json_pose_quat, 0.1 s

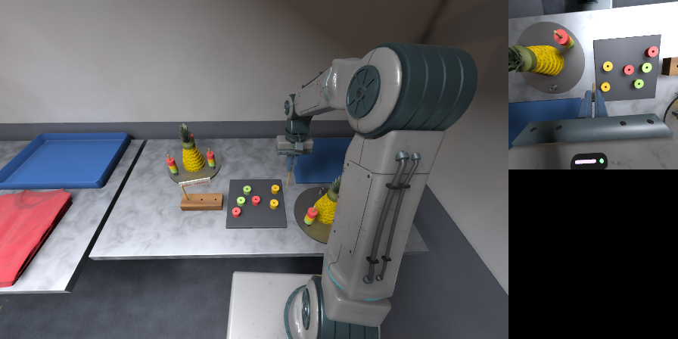R 488 43 184, -14 -1 -99, -6 100 0, 5. Base. Camera 2 153 716, 67 3 -75, 4 -100 0
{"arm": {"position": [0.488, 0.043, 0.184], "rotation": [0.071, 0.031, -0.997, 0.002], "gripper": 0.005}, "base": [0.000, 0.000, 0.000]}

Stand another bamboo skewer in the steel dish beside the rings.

{"arm": {"position": [0.497, -0.015, 0.187], "rotation": [0.071, 0.017, -0.997, 0.003], "gripper": 0.000}}
